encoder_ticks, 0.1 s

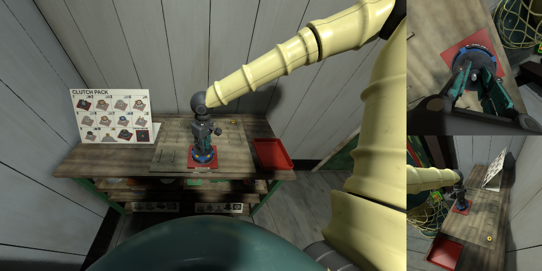R joints 132 27 49 127 -67 -56 40, 552 -45 905, 0 0 -100, -63 78 0, 25. Torso joints 544. Base. Head -5 45. Camera 132 -8 1396, 71 -7 -71, -9 -100 0
3554,2358,2605,3490,1288,1412,2497,25,544,0,0,2048,1986,2558

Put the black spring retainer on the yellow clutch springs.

3552,2359,2605,3487,1292,1410,2493,43,544,0,0,2048,1987,2558
